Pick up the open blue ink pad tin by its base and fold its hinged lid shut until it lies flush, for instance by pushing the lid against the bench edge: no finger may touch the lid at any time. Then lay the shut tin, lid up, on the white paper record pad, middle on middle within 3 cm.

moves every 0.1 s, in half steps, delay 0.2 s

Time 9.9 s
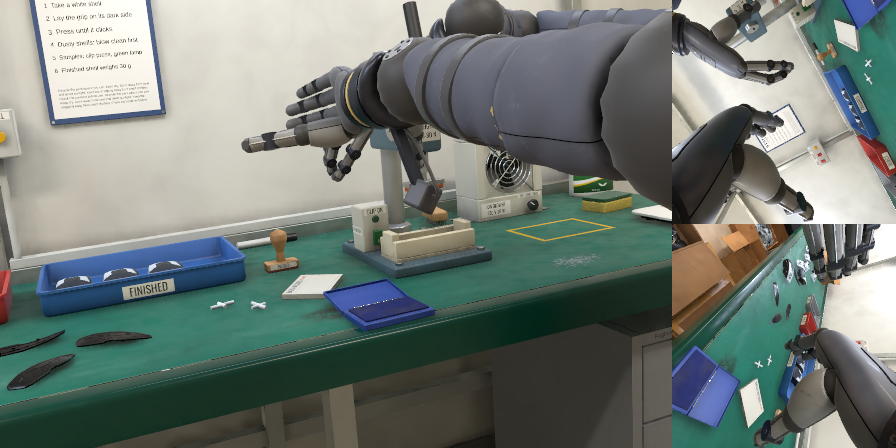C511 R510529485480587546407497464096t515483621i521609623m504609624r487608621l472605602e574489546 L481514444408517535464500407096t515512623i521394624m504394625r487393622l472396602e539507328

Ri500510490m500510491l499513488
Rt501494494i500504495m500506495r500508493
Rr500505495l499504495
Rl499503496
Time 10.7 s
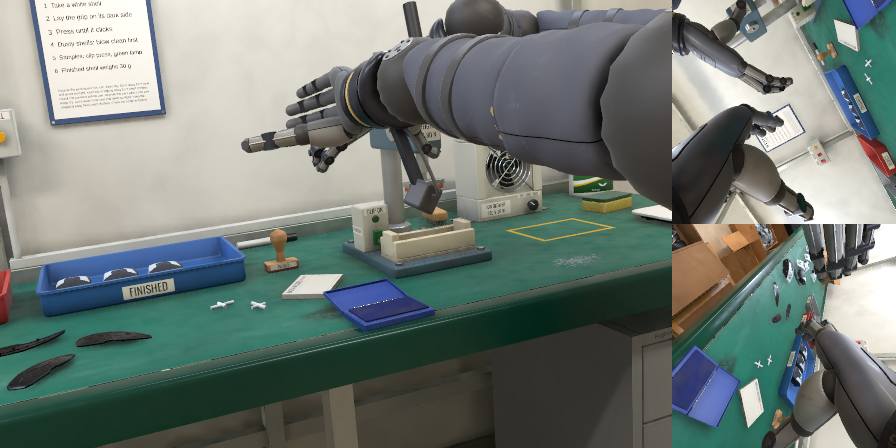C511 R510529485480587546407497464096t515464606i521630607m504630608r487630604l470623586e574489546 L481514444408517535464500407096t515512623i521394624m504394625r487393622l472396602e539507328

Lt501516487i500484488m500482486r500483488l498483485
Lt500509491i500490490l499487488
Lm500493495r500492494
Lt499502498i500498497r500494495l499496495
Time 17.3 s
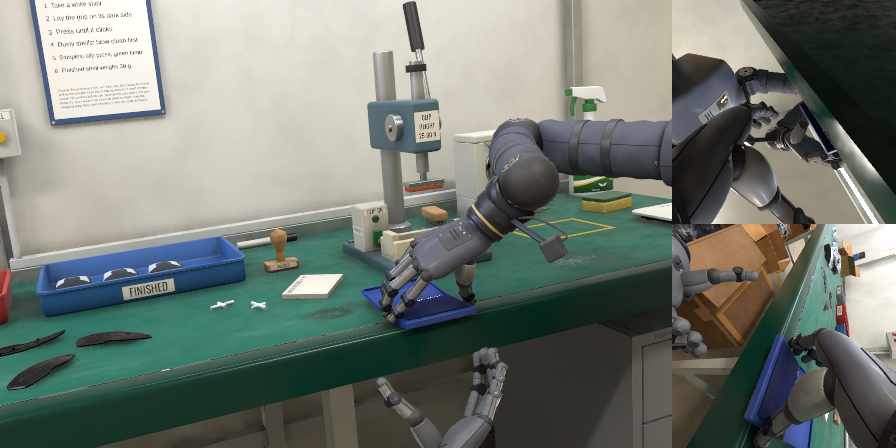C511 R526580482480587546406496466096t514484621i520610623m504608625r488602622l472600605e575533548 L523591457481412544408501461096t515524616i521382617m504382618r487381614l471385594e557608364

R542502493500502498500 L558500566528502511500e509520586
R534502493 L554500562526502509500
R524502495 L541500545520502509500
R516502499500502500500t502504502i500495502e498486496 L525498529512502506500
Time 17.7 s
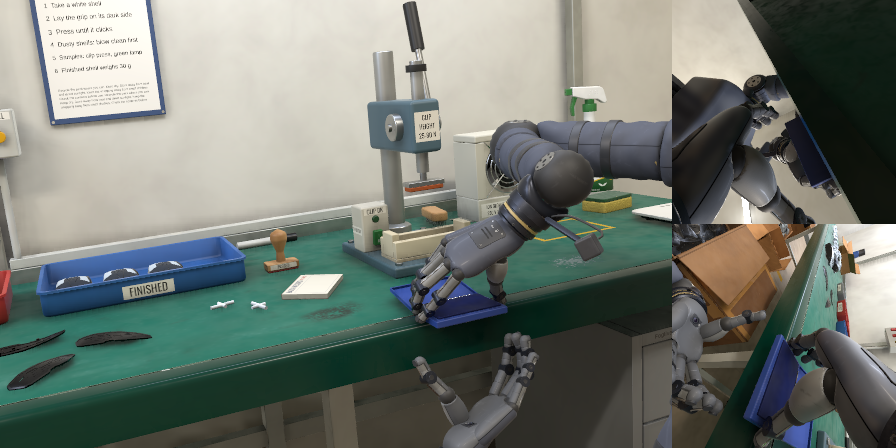C511 R536580481481587546405497468096t515485621i520610623m504608625r488602622l472600605e574534547 L536591471490403524407501464096t515524616i521382617m504382618r487381614l471385594e559613382

Rt500501501i500498501m500499500l500501500 L512500514
R504502498t500499500i500501500m500501500r500501500
Rt500498499i500502499m500503499r500503500l500502499 L500500500500500500500
R502502500t499497499i500505497m500504498r500504500l500503499
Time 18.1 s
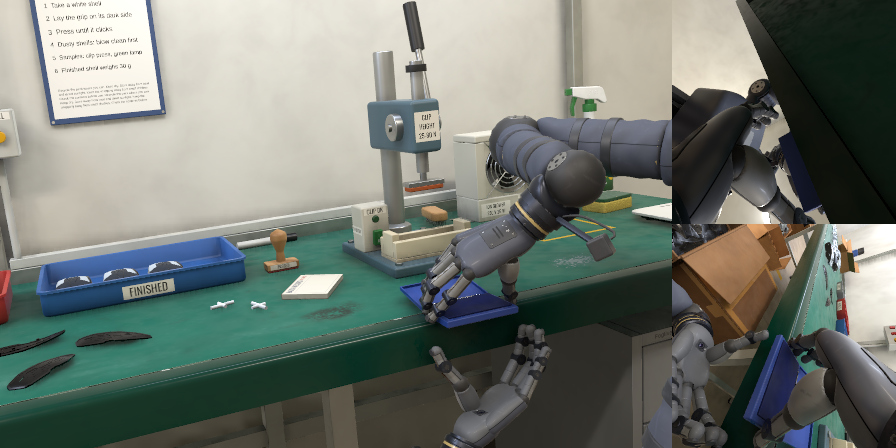C511 R539580480481587546405496468096t514484622i520610622m504608625r488602622l472600605e574532547 L541590476494402516406500465096t515524616i521382617m504382618r487381614l471385594e560615392

Rt500496498i500508496m500504497r500505499l500503498
Rt500491494i501511491m500510492r500510495l500512492
Rt501492494i502512490m500507494
Rt500495496i501503496r500509494
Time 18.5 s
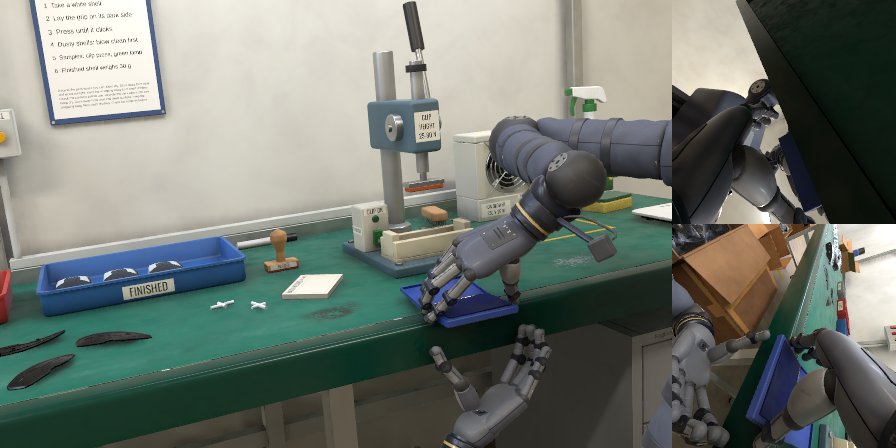C511 R539580480481587546405497468096t514480620i520615620m504613622r487607621l473602604e574532546 L541590476494402516406500465096t515524616i521382617m504382618r487381614l471385594e560615392

Rt498499498i500498501r500506496l500504496
Rt500501500i500496503l499504497
hold
R500496500r500501500
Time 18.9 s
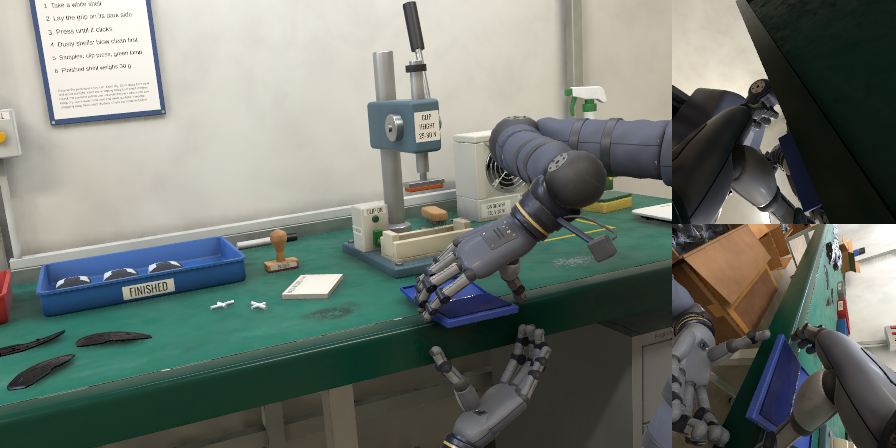C511 R539580480481587547405497468096t514474615i521620615m504619617r487618614l473612597e574532546 L541590476494402516406500465096t515524616i521382617m504382618r487381614l471385594e560615392

R500484500
R500470500l500501499
R500452500
R500440500e508450498
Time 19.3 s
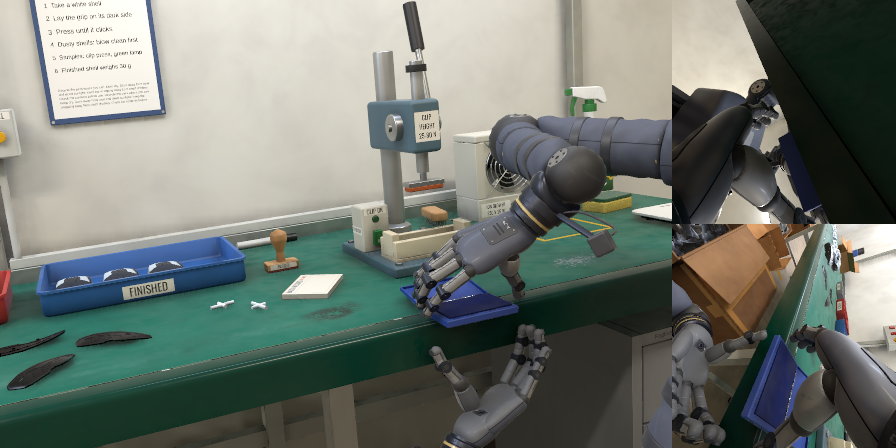C511 R539578480481587546405497468096t515475616i521619616m504619617r487620614l472615594e574531547 L541590476494402516406500465096t515524616i521382617m504382618r487381614l471385594e560615392

R500446500e512438498
R500460500e510456498
R500480500e506480500
hold
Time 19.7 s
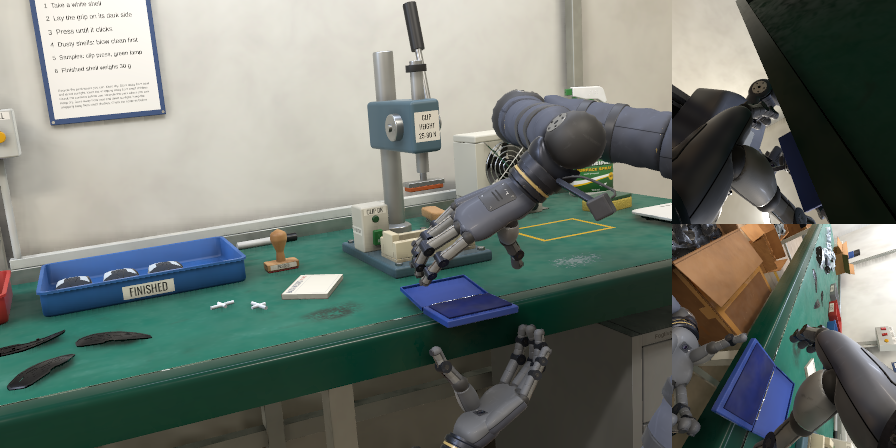C511 R539567480481586547405496468096t515475616i521619616m503619617r487620614l472615595e576522546 L541590476494402516406500465096t515524616i521382617m504382618r487381614l471385594e560615392

R500500500
hold
L500498500
L498494506506504502500e483490515
L496488510514508504500e467484529
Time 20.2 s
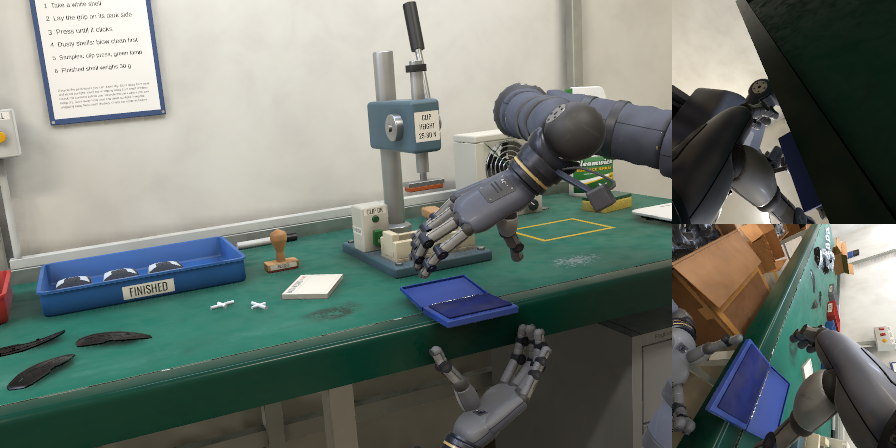C511 R539565480481587546405497469096t515475616i521619616m503619617r487620614l472615595e576519546 L541590476494402516406500465096t515524616i521382617m504382618r487381614l471385594e560615392

L496478514516508507500e469484535
L496470512514506506500
L498470506508504504500
L500478502
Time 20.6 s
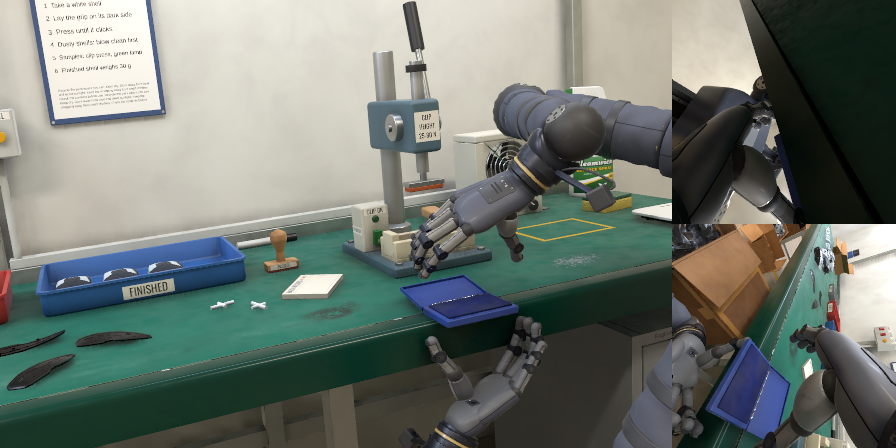C511 R539565480481587547405497468096t515475616i521619616m503619617r487620614l472615595e576519546 L540587478498400507405500469096t515524616i521382617m504382618r487381614l471385594e555612397

L502488500
hold
L500500500
Lt500498501i500505503m500503503r500505503l500504503
